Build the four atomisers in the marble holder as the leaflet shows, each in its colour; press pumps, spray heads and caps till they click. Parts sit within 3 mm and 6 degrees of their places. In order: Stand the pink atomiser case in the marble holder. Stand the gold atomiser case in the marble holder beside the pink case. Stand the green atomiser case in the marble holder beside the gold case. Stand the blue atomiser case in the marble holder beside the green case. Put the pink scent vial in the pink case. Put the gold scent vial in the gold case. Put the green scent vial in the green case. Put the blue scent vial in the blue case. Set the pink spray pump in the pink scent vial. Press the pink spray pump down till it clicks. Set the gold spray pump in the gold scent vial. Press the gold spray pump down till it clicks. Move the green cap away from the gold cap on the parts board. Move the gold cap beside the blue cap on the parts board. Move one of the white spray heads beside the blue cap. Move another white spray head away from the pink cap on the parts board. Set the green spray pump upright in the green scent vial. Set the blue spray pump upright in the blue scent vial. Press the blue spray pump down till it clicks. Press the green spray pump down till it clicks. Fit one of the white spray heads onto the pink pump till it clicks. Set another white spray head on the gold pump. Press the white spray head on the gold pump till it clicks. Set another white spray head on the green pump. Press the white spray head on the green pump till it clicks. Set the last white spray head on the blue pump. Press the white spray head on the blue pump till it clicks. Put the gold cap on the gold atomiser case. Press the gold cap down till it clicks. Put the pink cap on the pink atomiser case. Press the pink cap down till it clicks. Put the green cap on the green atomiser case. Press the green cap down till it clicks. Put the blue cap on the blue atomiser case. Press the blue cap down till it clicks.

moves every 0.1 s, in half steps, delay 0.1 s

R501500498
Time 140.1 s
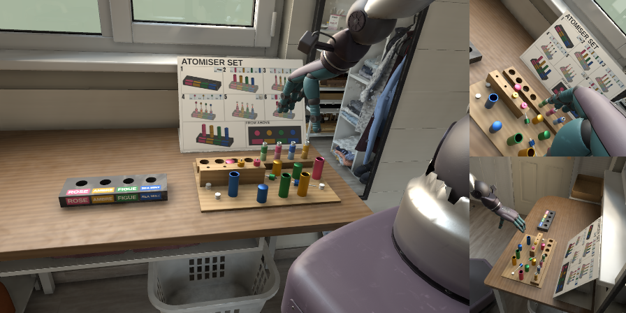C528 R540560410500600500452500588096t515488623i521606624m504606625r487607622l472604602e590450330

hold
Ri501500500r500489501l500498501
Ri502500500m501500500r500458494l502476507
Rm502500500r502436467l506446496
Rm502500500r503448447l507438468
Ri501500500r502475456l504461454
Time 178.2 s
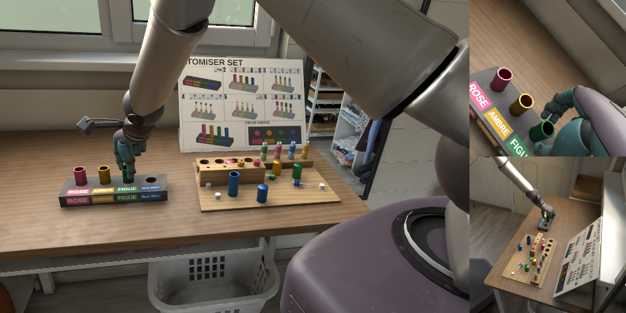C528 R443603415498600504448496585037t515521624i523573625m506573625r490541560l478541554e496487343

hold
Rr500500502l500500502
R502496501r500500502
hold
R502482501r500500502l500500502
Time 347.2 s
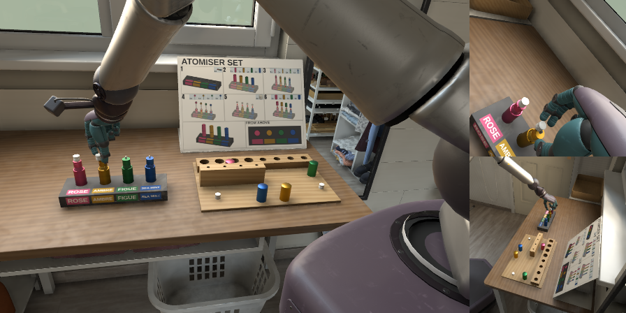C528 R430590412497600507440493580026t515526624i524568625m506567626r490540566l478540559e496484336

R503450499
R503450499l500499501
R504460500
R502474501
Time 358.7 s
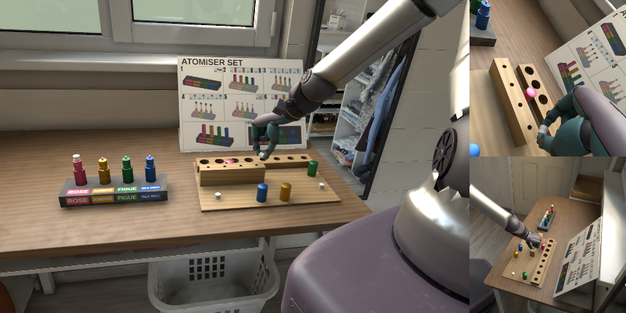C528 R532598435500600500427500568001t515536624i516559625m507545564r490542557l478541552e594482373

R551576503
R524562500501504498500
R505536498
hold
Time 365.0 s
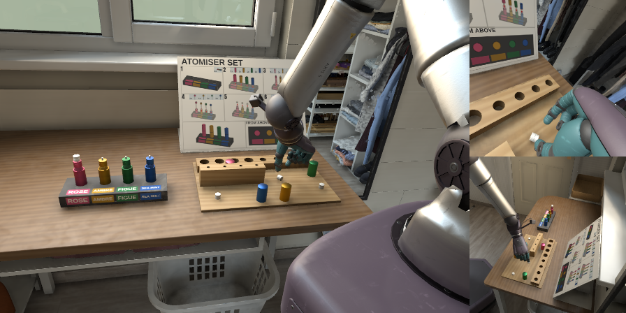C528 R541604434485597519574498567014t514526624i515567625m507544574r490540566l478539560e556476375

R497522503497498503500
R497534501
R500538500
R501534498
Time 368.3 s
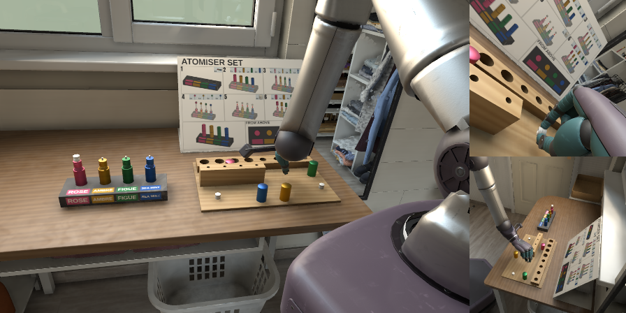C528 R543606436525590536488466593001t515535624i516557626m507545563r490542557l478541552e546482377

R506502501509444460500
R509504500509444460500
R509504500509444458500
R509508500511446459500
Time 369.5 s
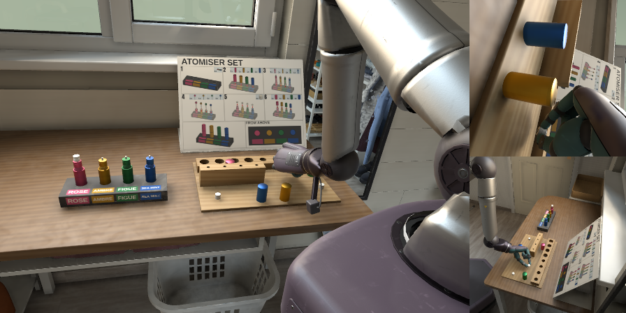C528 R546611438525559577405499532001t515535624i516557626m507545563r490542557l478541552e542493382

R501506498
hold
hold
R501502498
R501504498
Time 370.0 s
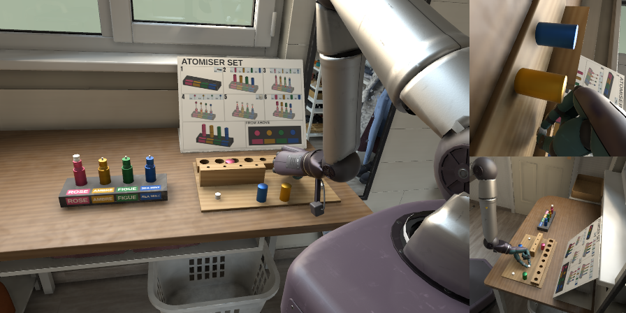C528 R546612438524559577405500530001t515535624i516557626m507545563r490542557l478541552e541493383

hold
R500502500
hold
hold
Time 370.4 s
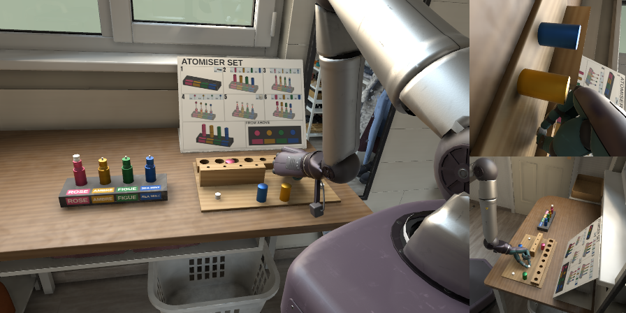C528 R546613438524559577405500530001t515535624i516557626m507545563r490542557l478541552e541494383

R501500498
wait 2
R503502499
R503504499
hold
R501502498
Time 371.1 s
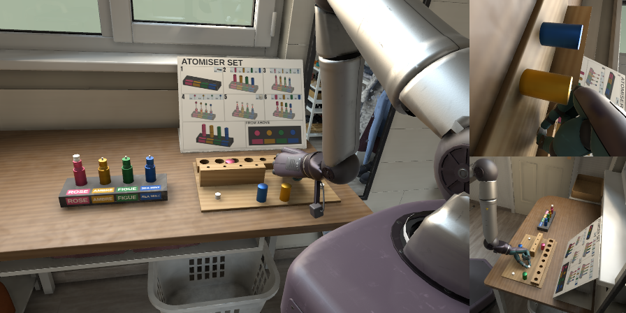C528 R546613438524559577405500530001t515535624i516557626m507545563r490542557l478541552e541495383

Rt503508498
hold
hold
Rt501504499i501496499
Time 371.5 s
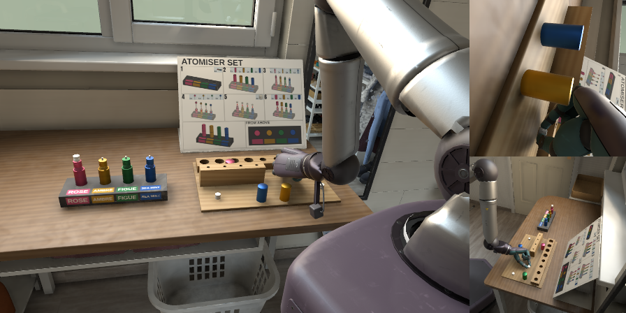C528 R546613438524559577405500530001t516535624i516557626m507545563r490542557l478541552e541495383

Rt499500500i500501500
R502498501t499498500i500502500
Rt499496500i499504500
Rt500493500i499508500m500500502r500499502l500500502
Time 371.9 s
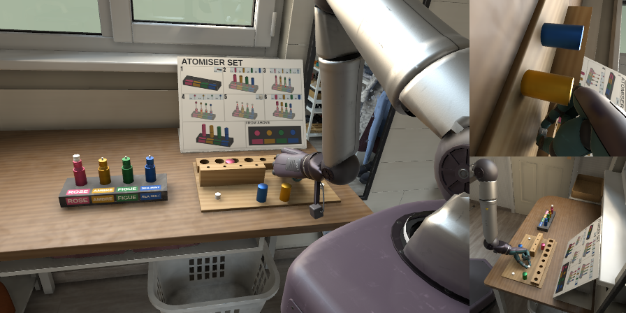C528 R546613438524559577405500530004t514533624i516558626m507545563r490542557l478541552e541495383

R501498498m500499505r500500504l500500503
Rt501498500i499504500m500499504r500499503l500499503
Rm499499507r500497504l501497504
Rr500498504l501498503
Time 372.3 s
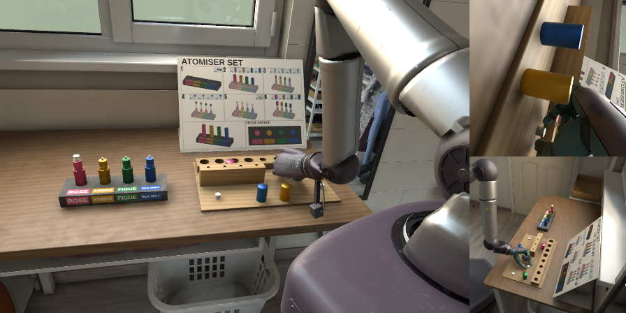C528 R546613438524559577405500530012t515527624i515566626m507544568r490541560l478540555e541495383

Rm500500505l501499504
R501486498m500500502r500500502
R501466498m500500502r500500502
R500456500496506505500
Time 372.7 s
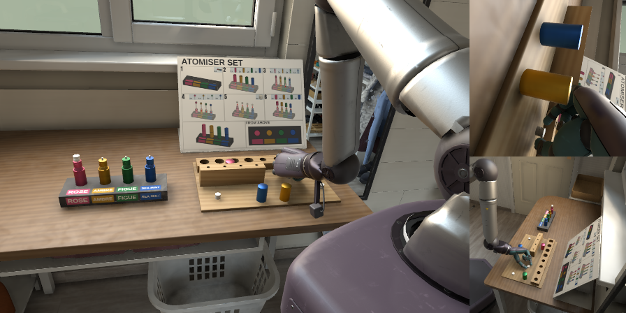C528 R546612438524559577405500530011t515528624i515566626m506543573r490539564l479539559e541492382

R502460501487514514500r500501501
R503472503478522521500r500501501
R503480503474526524500
R503486503472526525500
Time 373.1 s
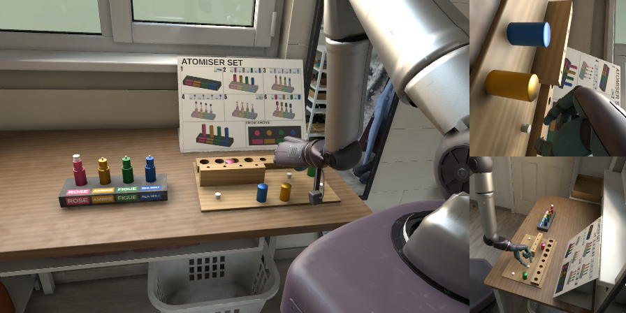C528 R546606438525568569408495539011t515528624i515566626m506543574r490540566l479539559e545484378

R503488503472526525500
R505488504473526527500
R503488503473526527500
R505490504474526526500
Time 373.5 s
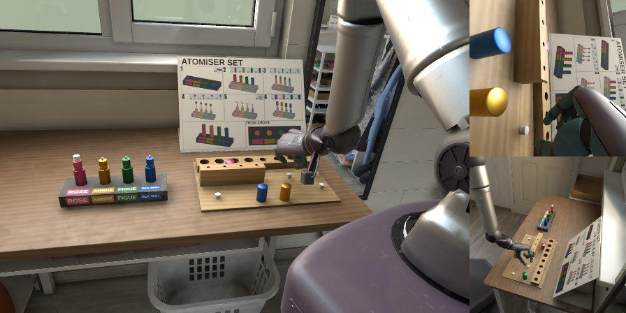C528 R547605438523583552417489555011t515528624i515566626m506543574r490540566l479539559e552478376

R505494504472526525500
R504496502475524522500
R504496502481518518500
R502496501489512510500
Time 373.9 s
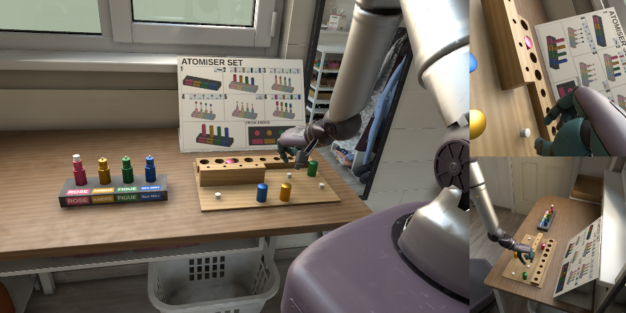C528 R547604438517593534429487569011t515528624i515566626m506543574r490540566l479539559e559475375

hold
hold
hold
hold
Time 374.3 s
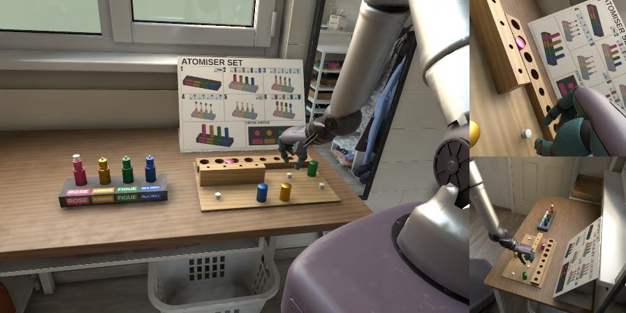C528 R547604438515594530432488572011t515528624i515566626m506543574r490540566l479539559e561475374

Rt500496501i500506501m500500505
Rt500484502i501518502m499503520
Rt500470501i504530500m498524542
Rt500465498i507532498m497555545
Rt500474496i506523496m500554529
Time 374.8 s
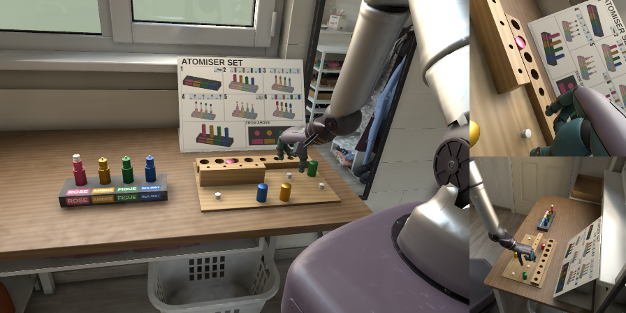C528 R547604438515594530432488572063t515501626i519594627m504564616r490540566l479539559e560475374

Ri505512498m502541509
Rm503518500
hold
Rt500499500
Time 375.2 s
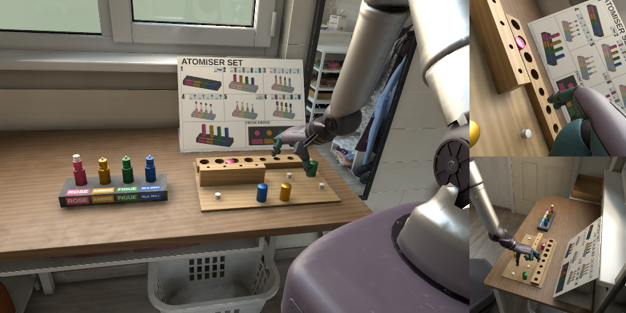C528 R547604438515594530432488572096t515488623i523605625m507606625r490540566l479539559e560475374

hold
R501498498499500502500t500511502i500494501m500494500
R501490498496504505500t500517502i500488501m500488500
R502480501492508508500m500488500
R502472501485516515500t500510500m500488500
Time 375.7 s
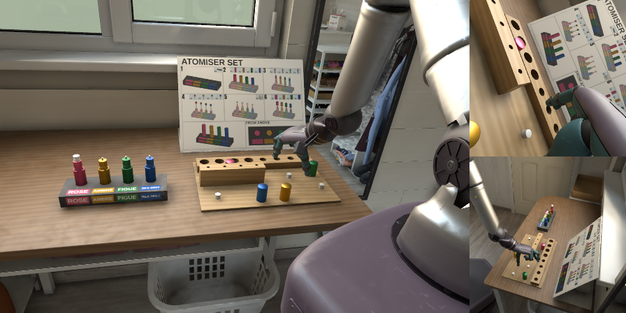C528 R547603438514595529433488573081t515500625i523595627m507598625r490540566l479539559e562474373

R504474502475522522500t500510500i501494499m500488500
R505490504471526527500t500512499i500491499m500488500
R507508505474526526500t500511500i500490500m500488500
R506522502480520520500t500510500i500489500m500488500
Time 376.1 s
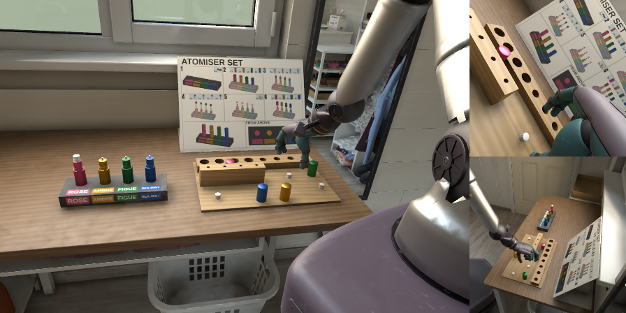C528 R547600438504599513445491583056t515513624i524585625m507583625r490540566l479539559e576473372

R502522501488512512500t500509500i500488500m500488500
R500514500493506506500t500509500i500488500m500488500
R499506497t500504500i500489500m500495500
Rt500503500i500495500m500496500
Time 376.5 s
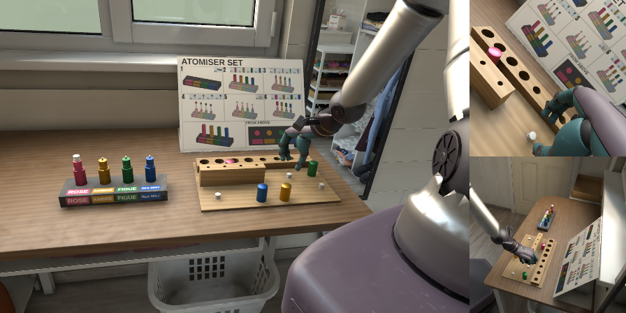C528 R547604438497600505452494587031t515524625i524571626m507569625r490540566l479539559e581477374

Rt500500499i500499500
Rt500506499i500498499m500496499r500500499l500500499
R501500498t500500499i500499500m500499500r499500500l500500501
R501510498502500501500t500504499i500497499m500498499r500500499l500501500
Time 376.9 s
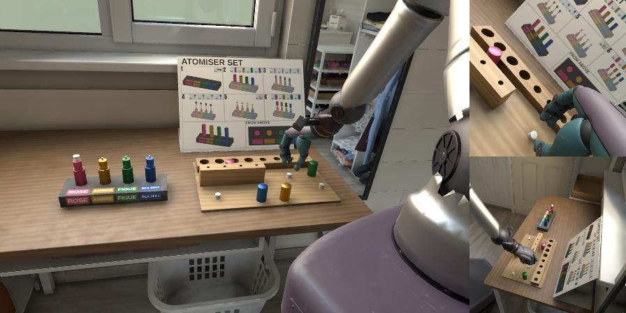C528 R547604438497600505452494588024t515527624i524567625m507565625r490540566l479539559e581477374

R502522496t501506499i500496499m500497499r500500497l500501498
R502534496l501500497
R502538496r500500497l501500497
R500534496t499496501i500503501m500503501r500500502l500500502
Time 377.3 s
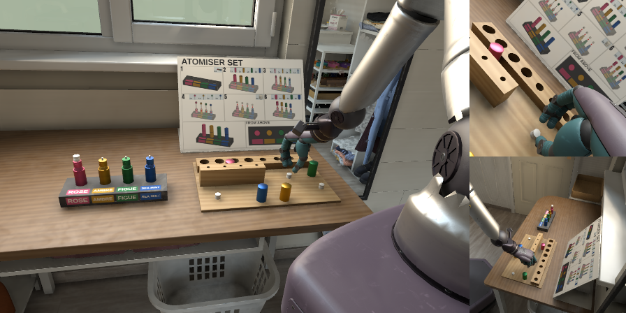C528 R548608438497600506452493587015t516532623i524563624m507563624r490540563l479539557e579480377

R499524497i500503501m500504501r500500502l500500502
R501512498
R501504498r500500502l500500501
hold
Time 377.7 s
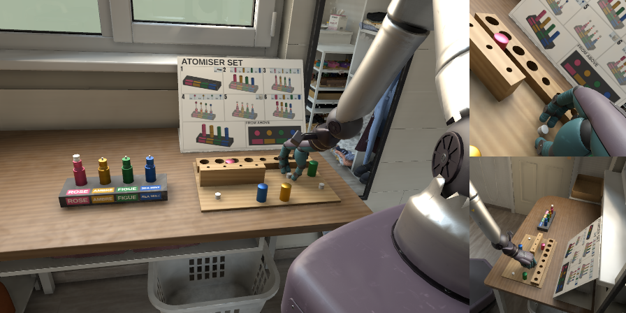C528 R548613438497600506452493587023t515528624i524566625m507566625r490540565l479539559e578483379

hold
Rt500504500i500496500m500495500
hold
Ri500496500m500495500
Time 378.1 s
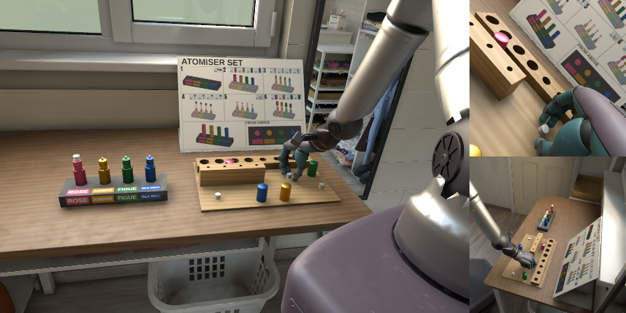C528 R548613438497600506452493587017t515531624i524563625m507563625r490540566l478539559e578483379

Rt500503500i500496500m500495500
Rt500503500i500496500m500495500
Ri500496500m500495500
Rt500503500i500495500m500495500
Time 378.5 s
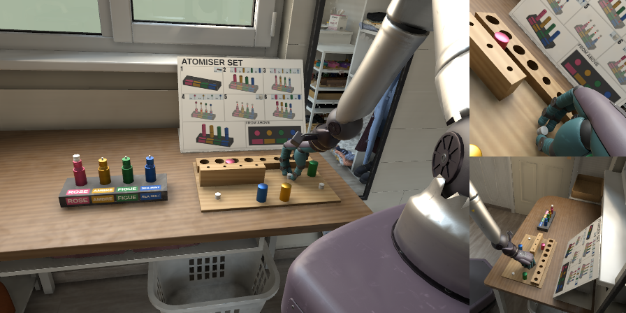C528 R548613438497600506452493587009t515534624i524559625m507557625r490540566l478539559e578483379

Rt500501500i500495500m500495500
Rt500499500i500495500m499500500
Rt500503499i500499499m500498499
Rt501509498i499499499m500497498r500500498l501500498
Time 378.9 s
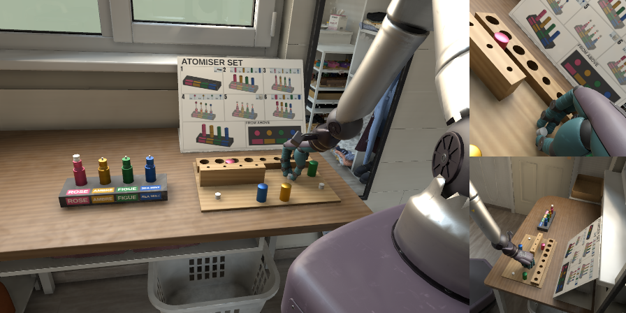C528 R548613438497600506452493587008t515532624i524555626m506555626r490540566l478539559e578482379

Rr500500497
R499496497t501507498l501500497
R496476498i499497499r500500497
R486454496r500500497l500500498
